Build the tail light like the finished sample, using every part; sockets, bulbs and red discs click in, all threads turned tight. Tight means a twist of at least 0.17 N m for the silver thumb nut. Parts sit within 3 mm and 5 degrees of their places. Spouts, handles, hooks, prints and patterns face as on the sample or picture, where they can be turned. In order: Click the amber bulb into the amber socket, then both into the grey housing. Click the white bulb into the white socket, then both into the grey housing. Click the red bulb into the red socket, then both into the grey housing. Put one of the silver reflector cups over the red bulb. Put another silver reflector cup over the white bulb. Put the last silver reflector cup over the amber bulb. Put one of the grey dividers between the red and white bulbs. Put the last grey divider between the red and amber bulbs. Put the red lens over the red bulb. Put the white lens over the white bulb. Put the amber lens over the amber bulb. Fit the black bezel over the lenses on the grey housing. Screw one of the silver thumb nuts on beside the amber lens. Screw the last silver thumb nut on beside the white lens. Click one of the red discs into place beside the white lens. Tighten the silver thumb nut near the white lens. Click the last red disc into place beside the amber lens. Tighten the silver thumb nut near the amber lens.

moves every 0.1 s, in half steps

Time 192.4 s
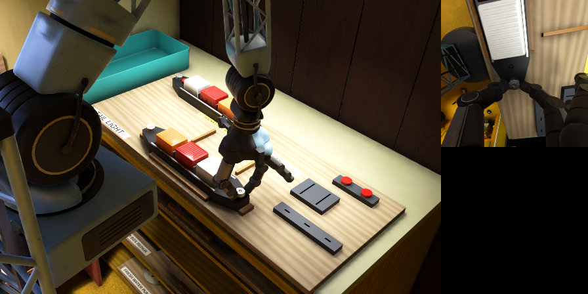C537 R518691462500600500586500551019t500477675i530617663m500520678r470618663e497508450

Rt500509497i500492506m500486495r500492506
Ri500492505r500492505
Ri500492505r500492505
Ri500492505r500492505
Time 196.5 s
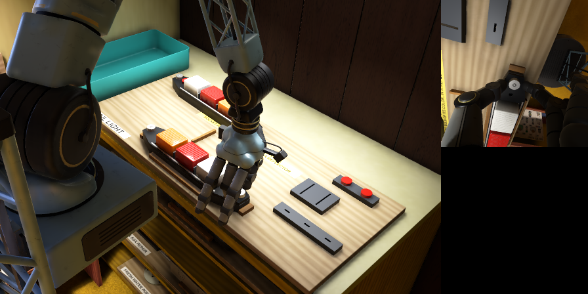C537 R518691462500600500449500414030t500472676i530615665m500525678r470617664e474515475

R500500500500406500500i500511491r500509492
R500500500500406500500i500507494
R501500498500404500500r500504496
R500500500500402500500i500502498r500503497
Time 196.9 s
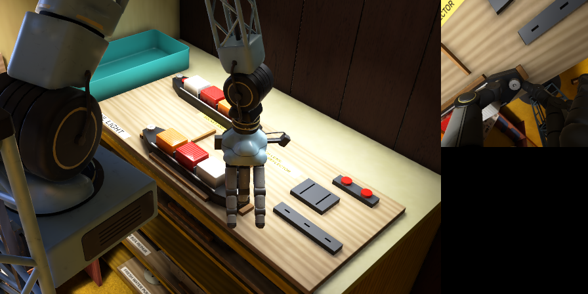C537 R517691462500600500516500401030t500472676i530623658m500525678r470620661e480512469

R502500501500398500500r500503497
R500500500500394500500i500501499
R501500498500390500500r500506495
R501498498500388500500
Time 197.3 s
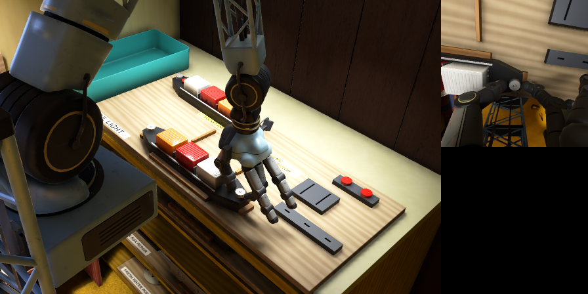C537 R518691462500600500580500441030t500472676i530624657m500525678r470620661e488510460

R500498500500388500500r500507493
R500500500500390500500t500502500m500497500r500503497
R500500500500390500500t500505500m500495500
R500500500500396500500t500509500m500494500
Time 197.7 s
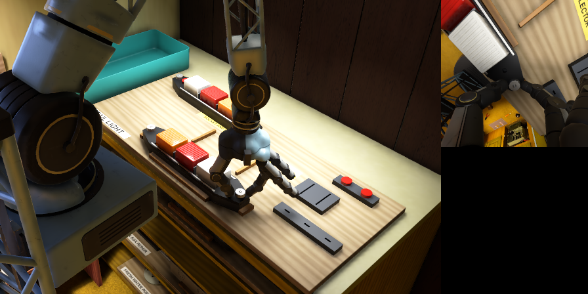C537 R518691462500600500598500517024t500475676i530625657m500522678r470622660e494508453

R500500500500416500500t500504500m500494500
R500500500500442500500t500500499m500498499
R502500501500470500500t500503499i500497502m500492497r500502499
Rt500507497i500493506m500487495r500498502
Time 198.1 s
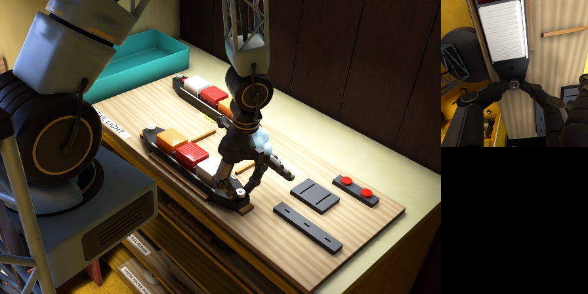C537 R518691462500600500586500552021t500476676i530623658m500520678r470622659e496508451

Rt500510497i500492506m500485495r500493506
Ri500492506m500487495
R501500498500508500500t500510497i500492506m500486495r500492506
R501500498500528500500i500492505r500493505
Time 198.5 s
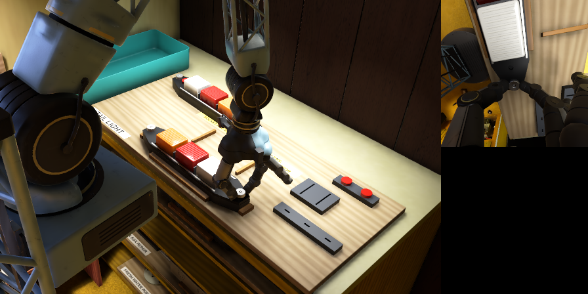C537 R518691462500600500587500550019t500477676i530614665m500519678r470615665e496508451

R500498500500554500500i500492505r500494504
R500498500500582500500i500492505r500493504
R498500499500602500500i500493504r500494504
R499500497500612500500i500493504r500494504
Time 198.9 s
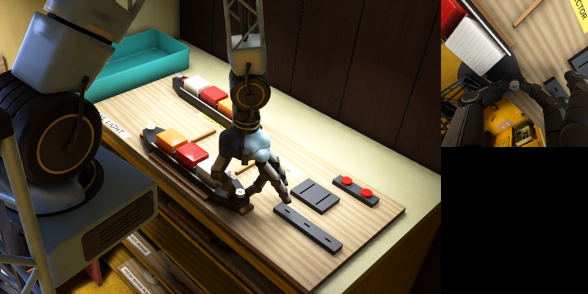C537 R518691462500600500600500498019t500477675i530605671m500520678r470606671e493508454

R499500497500612500500i500493504r500494503
R500500500500612500500i500494503r500498501e464508541
R500498500500612500500i500494503r500499500
R500498500500610500500r500497501
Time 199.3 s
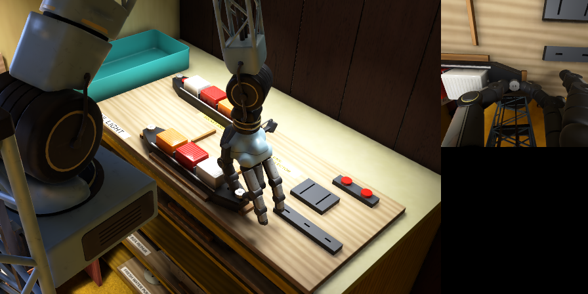C537 R518691462500600500567500426019t500477675i530597675m500520678r470602673e487510462

R498500499500606500500
R500500500500602500500r500496502
R497500501500598500500r500496502
R497498501500596500500
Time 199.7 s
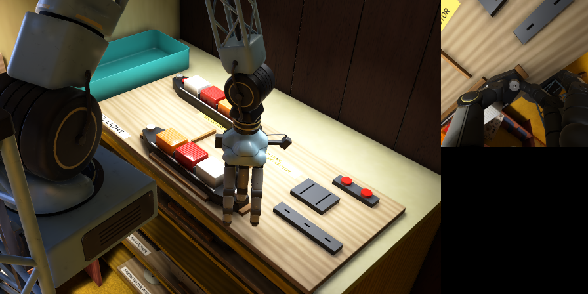C537 R518691462499600501490500401019t500478675i530595676m500520678r470597676e480512469

R499498502498594499500e460516540
R500500500498592499500
R499500502500590500500
R498498499500588500500t500507498m500488496r500499500e471514526
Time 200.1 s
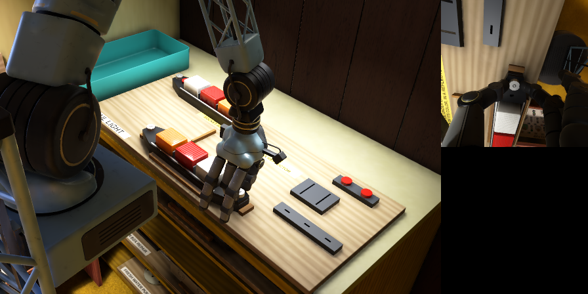C537 R518691462500600500430500428019t500477675i530595676m500520678r470595676e473516476

R500498500500578500500t500503499m500495498
R499500502500564500500t500499500m500501500r500501500
R500500500500538500500r500501500
Rt500499500
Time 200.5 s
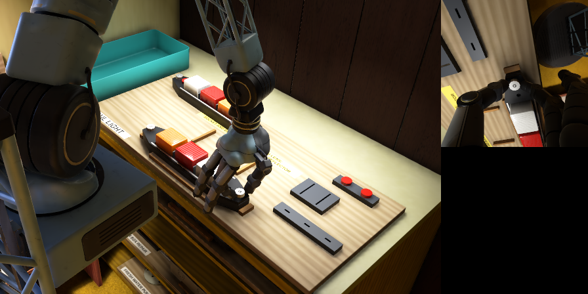C537 R518691462500600500409500459022t500476676i530595676m500522679r470596676e470518480

Rt500499500m500500499
Rt500497500m500502500
R500500500500496500500t500496500m500504500
R500500500500480500500
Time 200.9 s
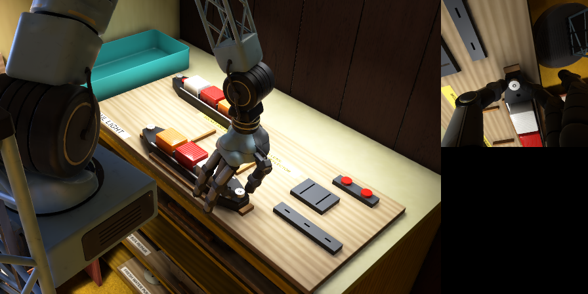C537 R517691462500600500409500458028t500473676i530595676m500524678r470596676e469518480

R500500500500458500500t500499500i500512494r500512493
R501498498500434500500i500517491r500517490e513490485
R501498498500418500500i500517490r500516490
R500500500500410500500i500516489r500516489
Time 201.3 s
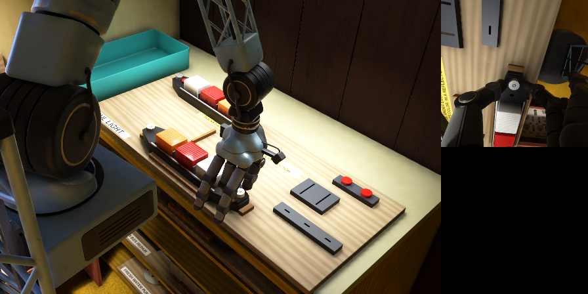C537 R517690462500600500434500425030t500472676i530610668m500526678r470610668e472516477

R500500500500410500500i500513490r500513490
R501500498500410500500i500510492r500510492
R500500500500410500500e526486471
R500500500500408500500
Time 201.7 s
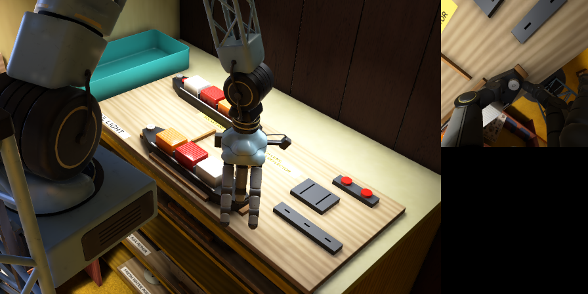C537 R518691462500600500494500400030t500472676i530623658m500526678r470623658e478513471

R500500500500404500500
R501498498500402500500i500501499r500501499
R501500498500398500500
R500500500500392500500
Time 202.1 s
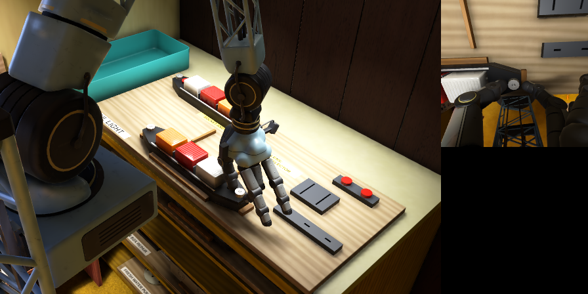C537 R518691462500600500561500421030t500472676i530624657m500526678r470624657e485510463

R502500501500390500500
R502498501500388500500
R500500500499388502500t500503500m500496500
R500500500499390502500t500505500m500494500
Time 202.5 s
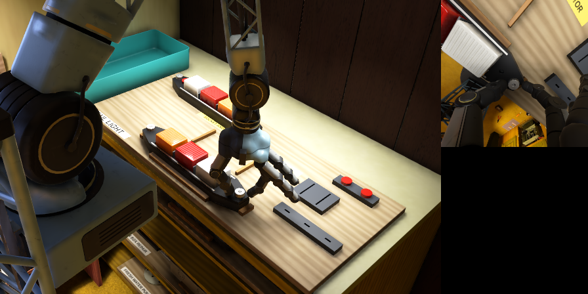C537 R518690462500600500599500490029t500473676i530625657m500525678r470625657e492508455

R500500500500398500500t500505500
R500500500500418500500t500505500m500494500
R501500498500444500500t500501499m500498499
R500500500500474500500t500504498i500498502m500492497r500498502
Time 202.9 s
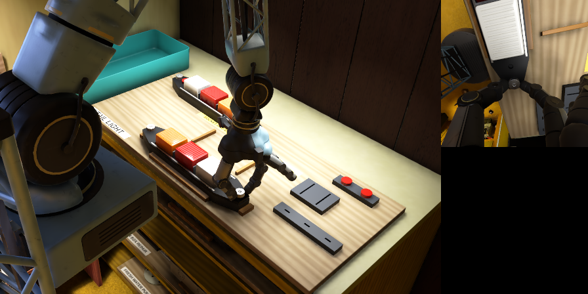C537 R518691462500600500587500549021t500476676i530625657m500521679r470625657e496508451

Rt500508497i500494505m500487495r500493506
Rt500510497i500493506m500485494r500493506
Ri500492506r500492506
R500500500500508500500i500492506m500485494r500492506
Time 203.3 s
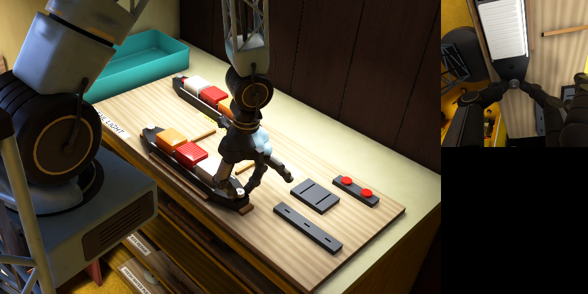C537 R518691462500600500586500551019t500477675i530617663m500519678r470616664e496508451

R500498500500530500500i500492506r500492506
R500498500502556501500i500492505r500492505
R500498500502586501500i500492505r500492505e483502520
R500500500500604500500i500492505r500492505
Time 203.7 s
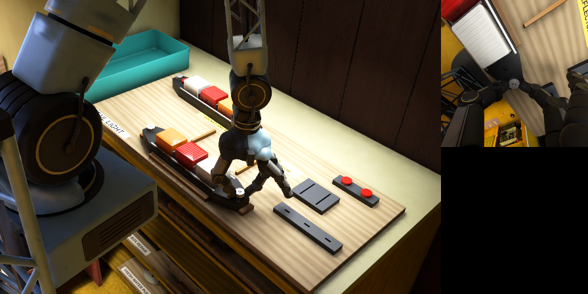C537 R518690462500600500600500506019t500477676i530607670m500519678r470607670e494508453

R499500502500612500500i500492505r500492505
R498500499500612500500i500492504r500492504
R501498498500612500500i500493504r500494503
R500498500500610500500i500494503m500486495r500495502
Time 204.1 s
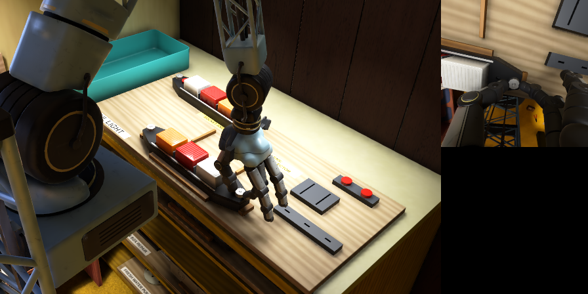C537 R518690462500600500573500432019t500477676i530598675m500519678r470598675e487510461

R499500502500608500500
R500500500500604500500
R500500500500598500500
R500500500498594499500
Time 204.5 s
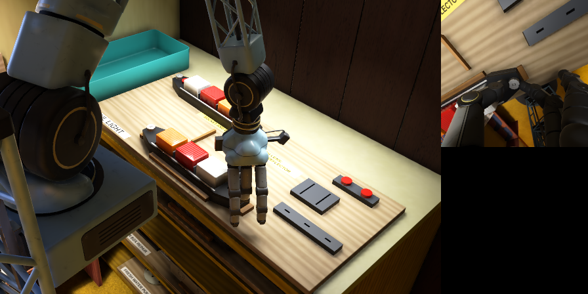C537 R517691462499600501508501400019t500477676i530595676m500519678r470596676e480512469

R502498501498592499500
R502500501500590500500
R500500500501590498500
R501500498500590500500
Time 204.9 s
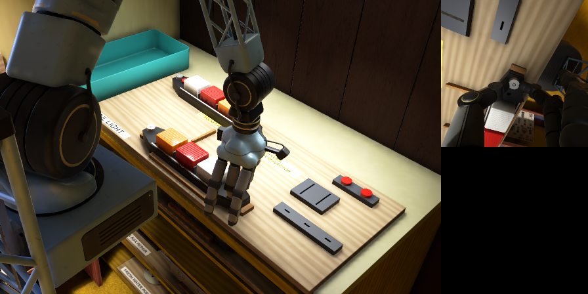C537 R517690462500600500445500417019t500477676i530595676m500519678r470596676e474515475

R500500500500588500500t500508497m500487495r500499501e469516530
R501500498500580500500t500504499m500494498r500499500
R501500498498566499500t500499500m500501500r500500499
R501500498500542500500r500501500
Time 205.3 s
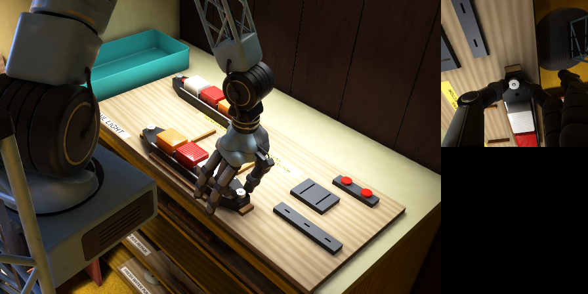C537 R518690462500600500410500456021t500476676i530595676m500521678r470595676e469518480

R501500498500518500500m500501500r500501500
Rt500499500
Rt500498500m500502500
Rt500496500m500504500
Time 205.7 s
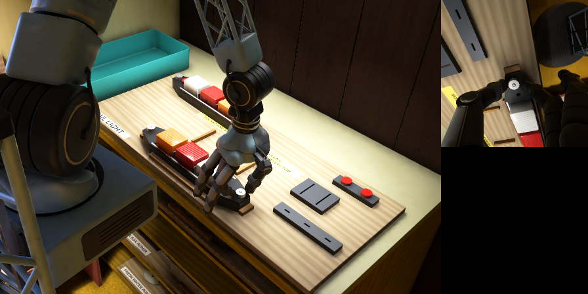C537 R518690462500600500408500460024t500474676i530595676m500522678r470596676e469518480

Rm500503500
Ri500507497m500503500r500507497
R500500500500486500500t500500499i500517491r500517491
R500500500500466500500i500522486r500518489
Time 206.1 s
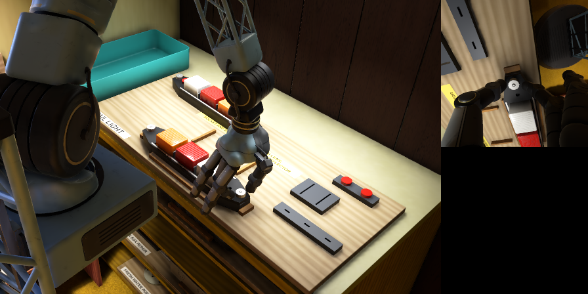C537 R518691462500600500411500454030t500472676i530607671m500525678r470607671e469518480

R500500500500444500500i500519487r500515490
R500500500500426500500i500512491r500512491
R500500500500416500500t500500501i500508494r500510492e519490481
R500500500500412500500
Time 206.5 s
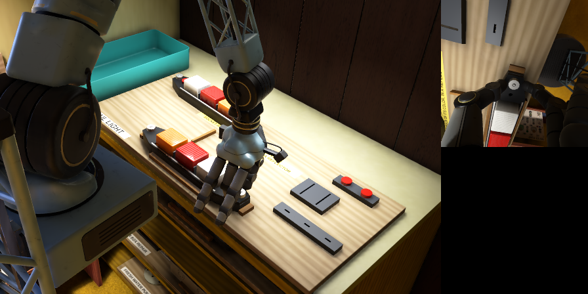C537 R518691462500600500448500415030t500472676i530622659m500526678r470622660e473516476

R500500500500410500500i500502498r500504496
R501500498500408500500i500503497r500502498
R501500498500406500500
R500500500500404500500
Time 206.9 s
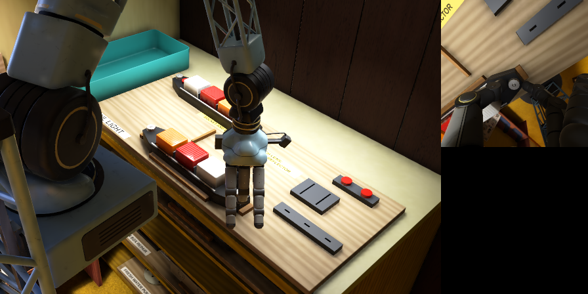C537 R518691462500600500503500400030t500472676i530622659m500526678r470624657e479513470

R500498500500402500500
R500498500500400500500
R501500498500398500500
R500500500500396500500
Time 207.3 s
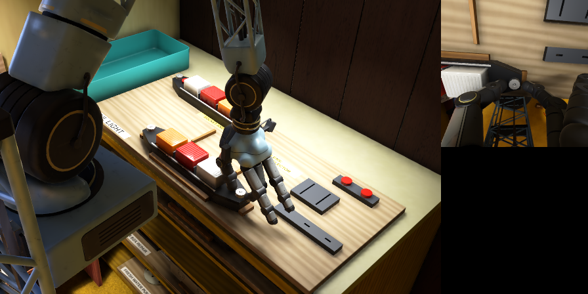C537 R518691462500600500569500428030t500472676i530622659m500526678r470624657e486510462

R500500500500396500500
R500500500500396500500
R500500500500396500500t500501500i500503498m500499500
R500500500500396500500t500505500m500496500
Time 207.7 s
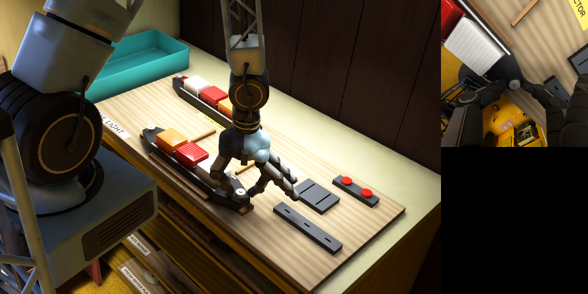C537 R518691462500600500600500505029t500473676i530623658m500525678r470624657e492508455

R500500500500398500500t500506500m500494500
R500500500500410500500t500506500
R500500500500430500500t500506500m500499500
R500500500500458500500t500503499m500495498
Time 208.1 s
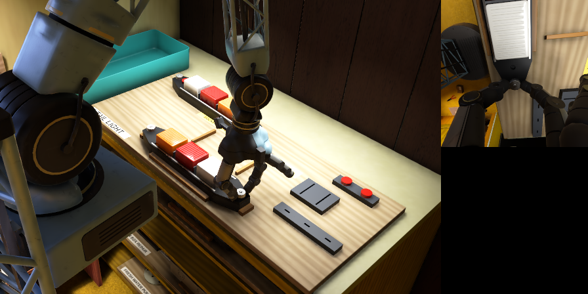C537 R518691462500600500580500560021t500478677i530625657m500522679r470624657e496508451

R501500498500484500500t500505497i500495504m500489496r500495504
Rt500508496i500493506m500484494r500493506
Rt500509496i500492506r500492506
Rt500509497i500492506m500485495r500492506
